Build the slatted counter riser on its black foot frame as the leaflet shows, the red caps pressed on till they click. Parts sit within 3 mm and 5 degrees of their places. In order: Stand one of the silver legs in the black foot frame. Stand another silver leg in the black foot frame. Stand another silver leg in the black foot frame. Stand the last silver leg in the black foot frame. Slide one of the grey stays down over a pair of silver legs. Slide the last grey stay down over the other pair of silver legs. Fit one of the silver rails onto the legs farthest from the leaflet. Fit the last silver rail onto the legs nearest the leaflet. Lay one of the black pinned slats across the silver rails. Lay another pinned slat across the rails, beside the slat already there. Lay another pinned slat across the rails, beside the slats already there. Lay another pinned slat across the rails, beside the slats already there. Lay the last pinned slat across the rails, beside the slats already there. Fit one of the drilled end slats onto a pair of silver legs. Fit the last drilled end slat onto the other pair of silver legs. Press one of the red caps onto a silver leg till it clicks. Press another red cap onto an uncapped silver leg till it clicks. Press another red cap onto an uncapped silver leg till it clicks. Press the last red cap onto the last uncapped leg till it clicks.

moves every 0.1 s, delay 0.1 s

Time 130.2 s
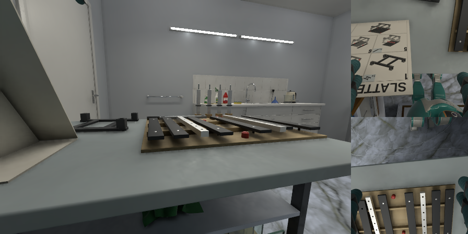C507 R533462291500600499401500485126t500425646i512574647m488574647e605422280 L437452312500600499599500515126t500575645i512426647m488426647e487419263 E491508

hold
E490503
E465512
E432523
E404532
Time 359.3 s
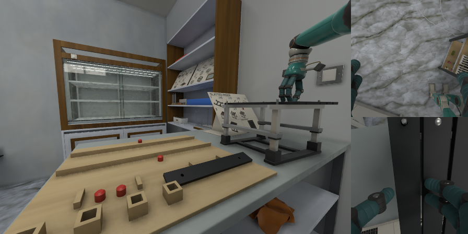C505 R625494383490599498407490465041t500470645i512528647m488529647e603448316 L345457216482597518571500571126t500575645i512426647m488426647e425419226 E454506

R500490500
R498483499500501500500
R490482494499505500500
R481484488499508499500
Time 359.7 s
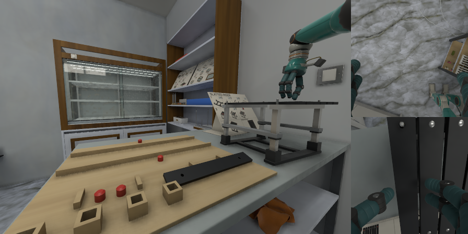C505 R624489383490599498406490466042t500470645i512529647m488529647e602448317 L345457216482597518571500571126t500575645i512426647m488426647e425419226 E454506

R473486483500512499500
R466488480500515499500
R460490477500516499500
R456492475500518500500
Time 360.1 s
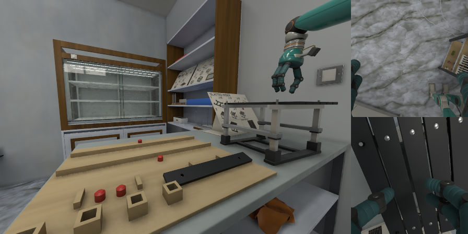C505 R611483375492600500401492485042t500470645i512529647m488529647e610443304 L345457216482597518571500571126t500575645i512426647m488426647e425419226 E454506

R455495474499519500500
R455497475499519500500
R455500475499519500500
R455502475499519500500e503497491
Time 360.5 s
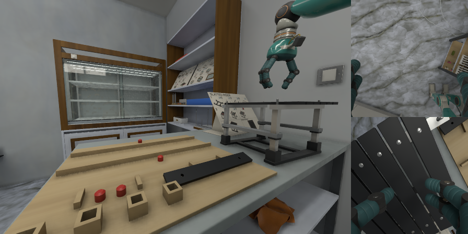C505 R591481364494600503401494513042t500470645i512529647m488529647e615440293 L345457216482597518571500571126t500575645i512426647m488426647e425419226 E454506

R455504475499519499500
R455506476499519499500
R455509475498519500500
R455511475498519500500
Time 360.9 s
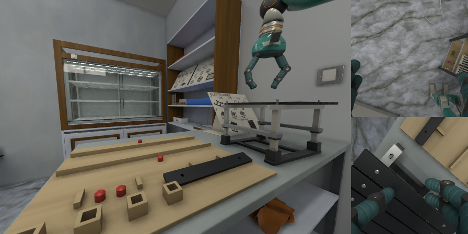C505 R571483354497600503409496541042t500470645i512529647m488529647e615438290 L345457216482597518571500571126t500575645i512426647m488426647e425419226 E454506

R456514476499519500500
R455517476499519500500
R456521476498518500500e490502520
R458524477498518500500e489505524
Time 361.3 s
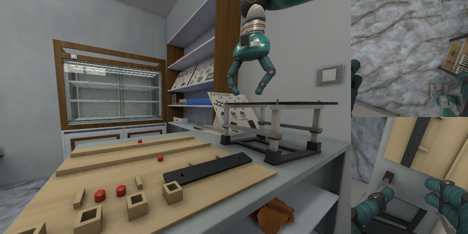C505 R551490343499600503424498565042t500470645i512529647m488529647e612435294 L345457216482597518571500571126t500575645i512426647m488426647e425419226 E454506

R460528479499517500500e486506527
R463532480499516500500e484508529
R466536482499515500500e483512531
R470540484499513500500e481516532
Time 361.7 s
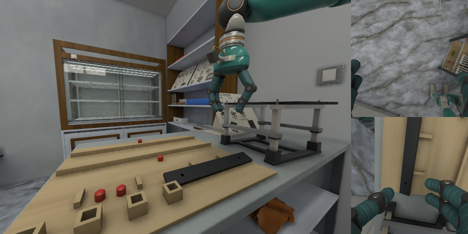C505 R534503333500600501442499582042t500470645i512529647m488529647e606438306 L345457216482597518571500571126t500575645i512426647m488426647e425418226 E454506

R476543488500510501500
R483544492500507501500
R490538495500505500500
R495528497
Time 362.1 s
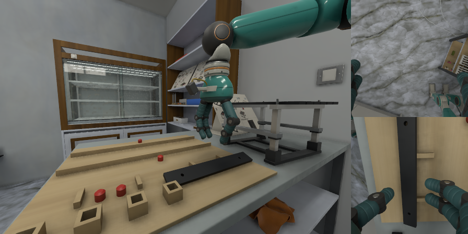C505 R525522328501600500454500589042t500470645i512529647m488529647e598446319 L345457216482597518571500571126t500575645i512426647m488426647e425418226 E454506

R498517499
R500507500
hold
hold
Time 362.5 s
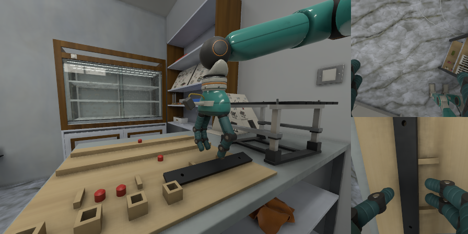C505 R524528328501600500455500589042t500470645i512529647m488529647e595449323 L345457216482597518571500571126t500575645i512426647m488426647e425418226 E454506

R500509499
R499517499
R500520499
R500519499
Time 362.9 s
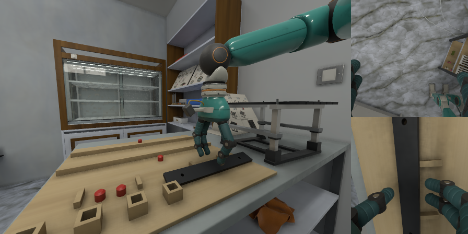C505 R524533327501600500455500589042t500470645i512529647m488529647e595451324 L345457216482597518571500571126t500575645i512426647m488426647e425418226 E454506

R501514497
R502508495
R503504494
R503503495
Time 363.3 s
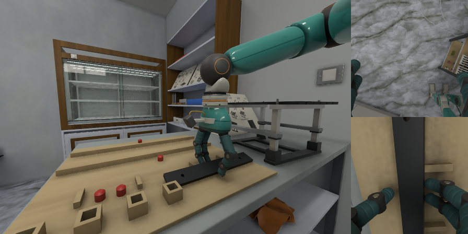C505 R524538325501600500455500589042t500470645i512529647m488529647e594453325 L345457216482597518571500571126t500575645i512426647m488426647e425418226 E454506

R503502495
R503501495
R502501497
hold
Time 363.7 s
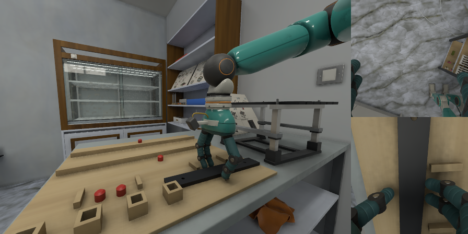C505 R525539323501600500455500589042t500470645i512529647m488529647e595452324 L345457216482597518571500571126t500575645i512426647m488426647e425418226 E454506

hold
hold
R500500500500501500500
R499500500500502500500
hold
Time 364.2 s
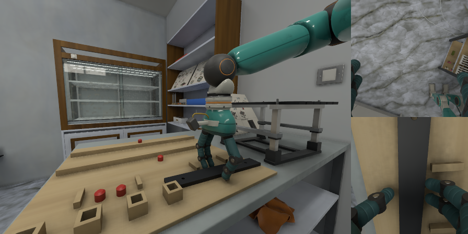C505 R526539323501600500456500590042t500470645i512529647m488529647e595452324 L345457216482597518571500571126t500575645i512426647m488426647e425418226 E454506

R500500501500502500500
R500500501
R500500500499502500500
hold
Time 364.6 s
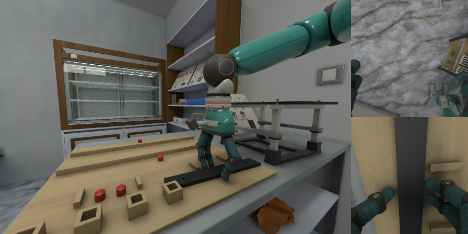C505 R525539324501600500458500591042t500470645i512529647m488529647e594452324 L345457216482597518571500571126t500575645i512426647m488426647e425418226 E454506

R500500501500502501500
hold
R500501500500502500500
hold
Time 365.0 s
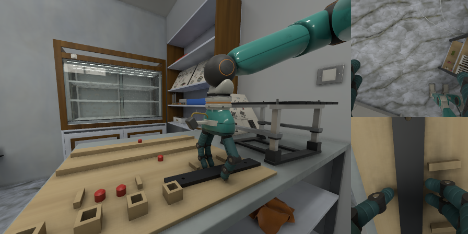C505 R525539324500600500461500592042t500470645i512529647m488529647e595452324 L345457216482597518571500571126t500575645i512426647m488426647e425418226 E454506

R499502500500501500500
R500503500500501500500
R500500500500500500500
hold
hold
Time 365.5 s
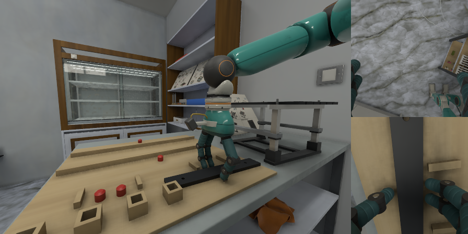C505 R525540324500600500462500593042t500470645i512529647m488529647e595452324 L345457216482597518571500571126t500575645i512426647m488426647e425418226 E454506

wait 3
R500501501t500504500i500496500m500495500
R500502501t500505500i500495500
R500503500t500505500i500495500m500495500
Rt500505500i500495500m500495500
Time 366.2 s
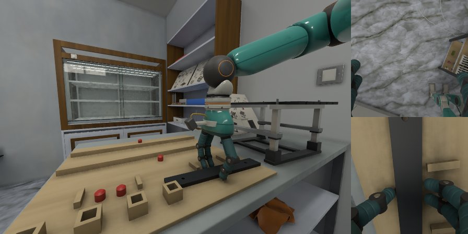C505 R525540324500600500462500593037t500473645i512526647m488527647e594452324 L345457216482597518571500571126t500575645i512426647m488426647e425418226 E454506

Rt500505500i500499500m500495500
Rt500501500m500495500
R500503501500501500500t500503499i500497499m500497499
Rt500509497i500493498m500494498
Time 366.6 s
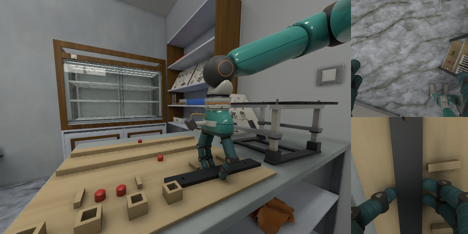C505 R525540324500600500462500593034t500474646i512525647m488524647e594452325 L345457216482597518571500571126t500575645i512426647m488426647e425419226 E454506

Rt500514495i500490497m500491497
R500503500500500500500t500515495
Rt500514496m500491498
Ri500491498
R500501500
R500495500
R500489500
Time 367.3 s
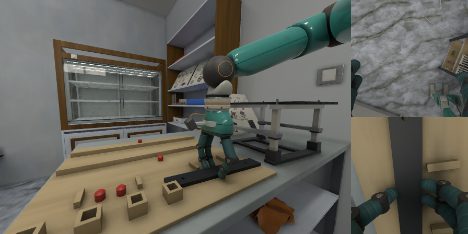C505 R525540324500600500463500593031t500475645i512523646m488523646e594453325 L345457216482597518571500571126t500575645i512426647m488426647e425419226 E454506

R500485499
R500485499
R501491500
hold
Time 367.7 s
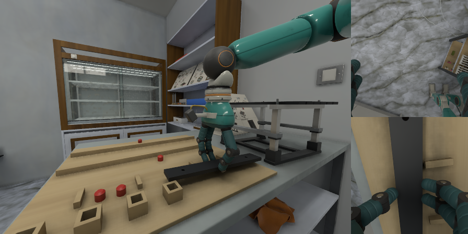C505 R525534324500600500463500593031t500476645i512524646m488524647e595450323 L345457216482597518571500571126t500575645i512426647m488426647e425418226 E454506

R500500500
hold
R500498500
R500489500
R500479500
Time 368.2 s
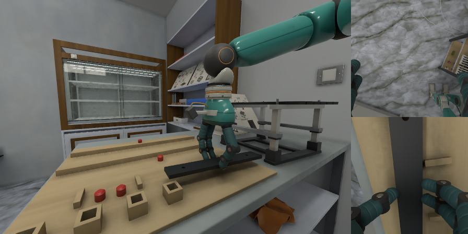C505 R525533324500600500463500593031t500476645i512524646m488524647e596449322 L345457216482597518571500571126t500575645i512426647m488426647e425418226 E454506

R501466502500498500500
R504457503499496500500
R507452505499494500500
R510451508499491499500
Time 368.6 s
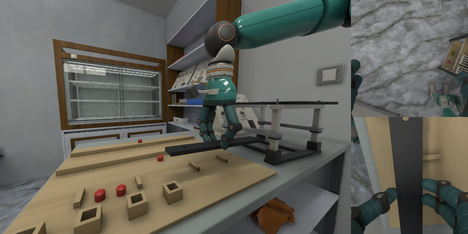C505 R526519325500600499460500592031t500476645i512524646m488524647e599444317 L345457216482597518571500571126t500575645i512426647m488426647e425418226 E454506

R513453511499486499500
R516457514499483499500
R517465516499482499500e508498490
R517472516499482499500
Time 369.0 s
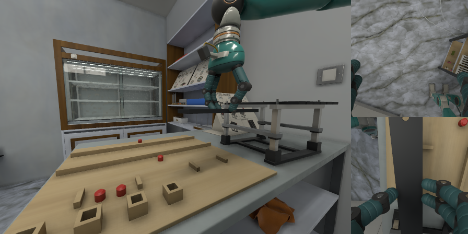C505 R531499330501600498443502582031t500476645i512524646m488524647e603439309 L345457216482597518571500571126t500575645i512426647m488426647e425418226 E454506

R518478516499482499500
R518482516500482499500
R518486516500481498500
R517488516500481498500t500512497i500490497m500489497
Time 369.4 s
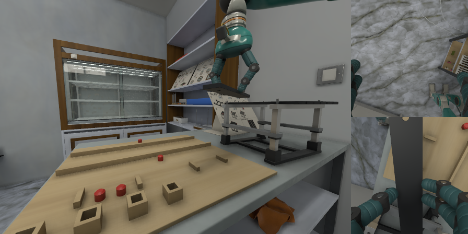C505 R539488337502600498423503563031t500476645i512524646m488524647e606438306 L345457216482597518571500571126t500575645i512426647m488426647e425418226 E454506

R517490516499482499500
R517491516499482499500
R517493516500482498500
R518495516501481498500
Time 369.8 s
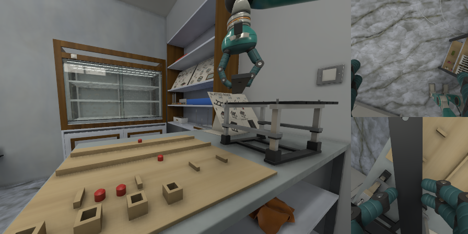C505 R547483344504600497408505539031t500476645i512524646m488523647e607438305 L345457216482597518571500571126t500575645i512426647m488426647e425418226 E454506

R518497516500481499500
R517499516500482499500
R517500516501482499500
R517501516501482498500
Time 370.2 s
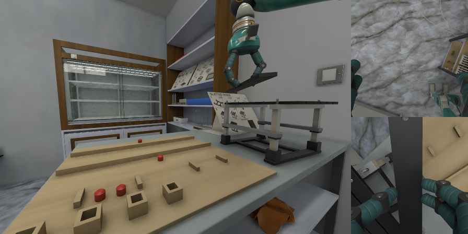C505 R555482351506600499401507512031t500475646i512523646m488523647e607438304 L345457216482597518571500571126t500575645i512426647m488426647e425418226 E454506

R517502516500482498500
R517504516500482499500
R516506515501482499500
R515507513501484499500
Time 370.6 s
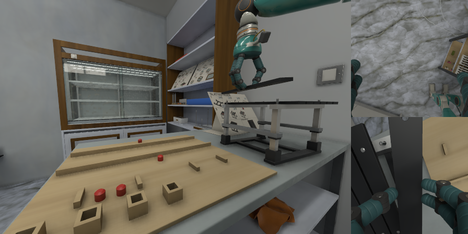C505 R563483358508600501402508484031t500475646i512523646m488523647e608438303 L345457216482597518571500571126t500575645i512426647m488426647e425418226 E454506

R511508509501488499500
R507509506501493499500
R503505503500497500500
R501501501500499500500
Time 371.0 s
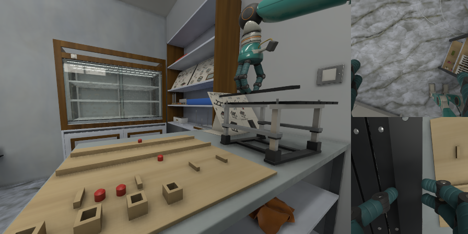C505 R568487363509600504406510466031t500475646i512523646m488523647e609439302 L345457216482597518571500571126t500575645i512426647m488426647e425418226 E454506

R500500500
hold
hold
R498502500501500499500
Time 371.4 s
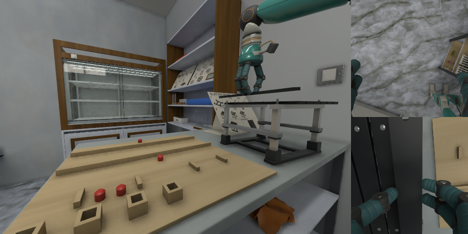C505 R568487363509600504407510465031t500475646i512523646m488523647e609439302 L345457216482597518571500571126t500575645i512426647m488426647e425418226 E454506

R497505500502499499500
R497507500502499499500
R499507499
hold
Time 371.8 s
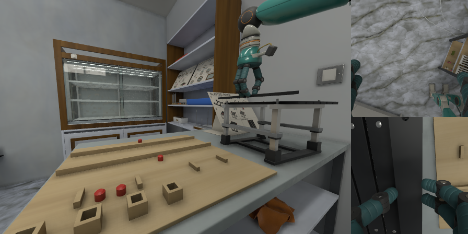C505 R567489363511599506407512465031t500475646i512523646m488523647e609438302 L345457216482597518571500571126t500575645i512426647m488426647e425418226 E454506

R500501500
hold
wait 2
R500501500
R500503500
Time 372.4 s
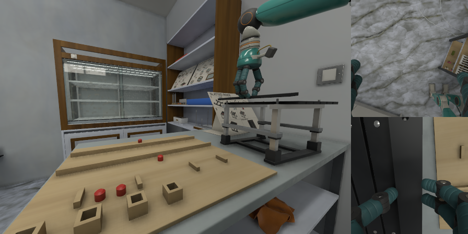C505 R567490363511599506407512465031t500475646i512523646m488523647e609438302 L345457216482597518571500571126t500575645i512426647m488426647e425418226 E454506

R500504501
R500504501
R500504500
R500504499
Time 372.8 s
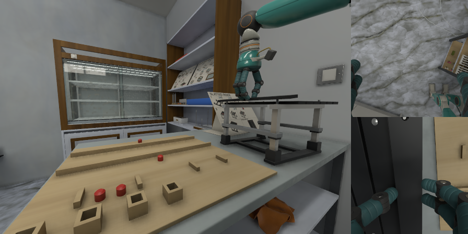C505 R567492363511599506407512465031t500475646i512523646m488523647e609438302 L345457216482597518571500571126t500575645i512426647m488426647e425418226 E454506

R500504500
R500505500
R500505500
R500504500
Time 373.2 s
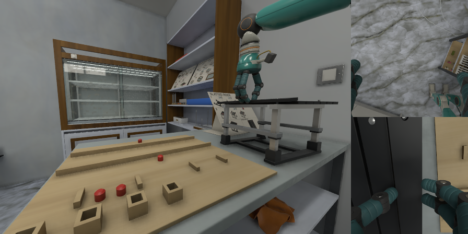C505 R567494363511599506407512465031t500475646i512523646m488523647e609438301 L345457216482597518571500571126t500575645i512426647m488426647e425418226 E454506

R500500500
hold
hold
hold
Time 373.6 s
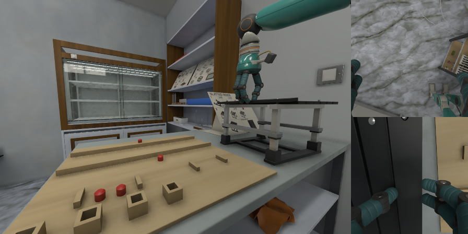C505 R568494363511599506407512465031t500475646i512523646m488523647e609438301 L345457216482597518571500571126t500575645i512426647m488426647e425418226 E454506

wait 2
Rt500508498i500495499m500494498
Rt500501500i500499500m500499500
Rt500499500i500501500m500501500
Rt500497500i500502500m500503500
Rt500497500i500504500m500504500
Rt500496500m500504500
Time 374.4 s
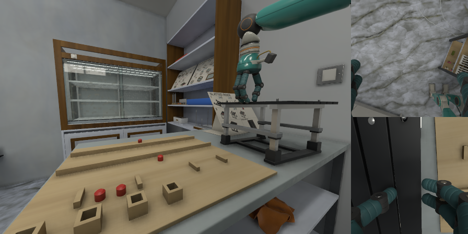C505 R567494363511599506407512465035t500473646i512525646m488525647e609438301 L345457216482597518571500571126t500575645i512426647m488426647e425418226 E454506

Rt500497500
Rm500502500
hold
Ri500501500
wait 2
R500491500t500506500i500495500m500495500
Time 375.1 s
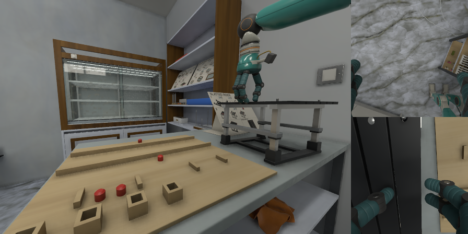C505 R567494363511599506407512465042t500470646i512528646m488529647e609438301 L345457216482597518571500571126t500575645i512426647m488426647e425418226 E454506

R498483500i500495500
R490484502500501500500t500506500m500495500
R480489505500502501500t500504500i500495500m500495500
R467495509499504501500t500504499i500497500m500497499
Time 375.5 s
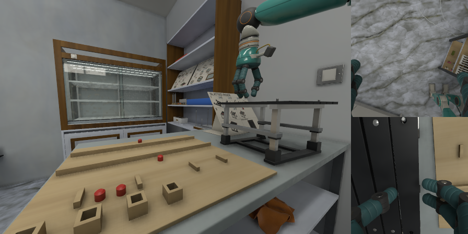C505 R566489363510599506407512465032t500475646i512524646m488525647e608439303 L345457216482597518571500571126t500575645i512426647m488426647e425418226 E454506

R457499511499505501500t500502500m500497500
R452504512499505501500i500499500
R451506512500506502500
R451508512500506502500
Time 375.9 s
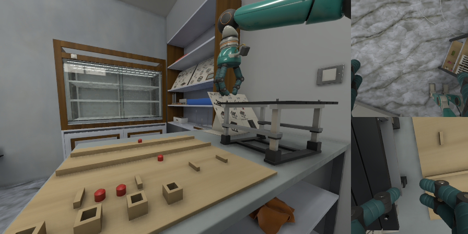C505 R548488368509600504405510471026t500478646i512522646m488521647e599444317 L345457216482597518571500571126t500575645i512426647m488426647e425418226 E454506

R451510512499505502500
R451512512499505502500
R452513512500506502500e461516523
R452514512500506502500e460513519
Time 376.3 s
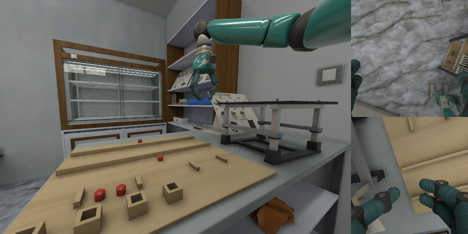C505 R526493373506600502402507480026t500478646i512521646m488521647e583454332 L345457216482597518571500571126t500575645i512426647m488426647e425418226 E454506

R452515512500505502500
R453517511500505502500
R453518511500506502500
R454518512500505502500
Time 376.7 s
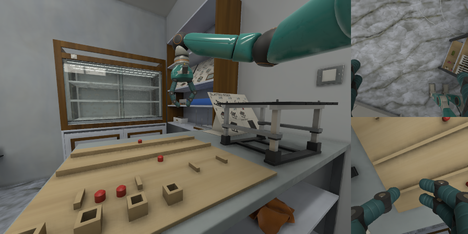C505 R505500379504600501401504488026t500478646i512521646m488521647e564461340 L345457216482597518571500571126t500575645i512426647m488426647e425419226 E454506

R454520511500505502500
R455522511500505502500
R456523511501505502500
R456524511501505503500
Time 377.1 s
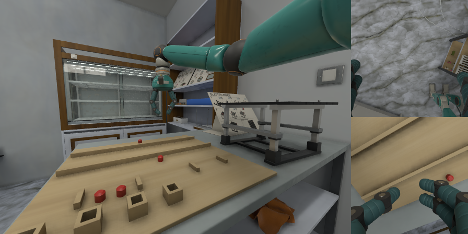C505 R485509384502600500400502497026t500478646i512521646m488521647e544467342 L345457216482597518571500571126t500575645i512426647m488426647e425419226 E454506

R458526510500505502500
R462527510500504502500
R467526509501504502500
R478522506
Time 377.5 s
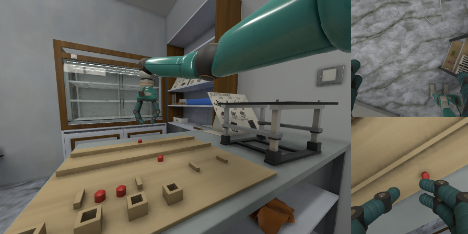C505 R467520388499600499400499504026t500478646i512521646m488521647e522471338 L345457216482597518571500571126t500575645i512426647m488426647e426419226 E454506

R488517504501501501500
R495509503
R499503501
hold
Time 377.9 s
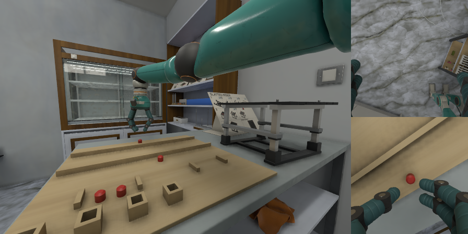C505 R460528390498600500400498506026t500478646i512521646m488521647e511472333 L345457216482597518571500571126t500575645i512426647m488426647e425419226 E454506

hold
R499508500
R498516500
R498522500
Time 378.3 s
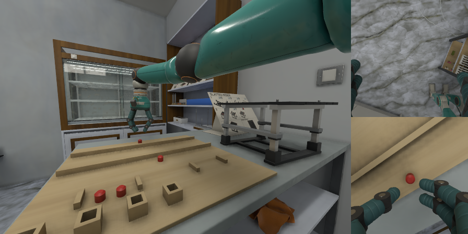C505 R460529390498600500400498506026t500478646i512521646m488521647e511473334 L345457216482597518571500571126t500575645i512426647m488426647e425419226 E454506

R499523501
R500520500
R500513500e502506502
R500507500
